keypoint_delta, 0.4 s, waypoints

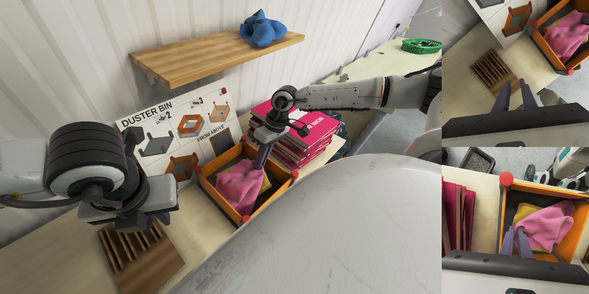R 141 515 409, -13 99 -11, -76 -17 -63, 10. L -138 394 157, -3 99 16, 98 0 19, 26. Base. Head -40 46. Camera 582, 0 72 70, 100 0 0

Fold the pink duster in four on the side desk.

R496479497495500495502501501 L501500500500500500500500501 B500500500 E500500
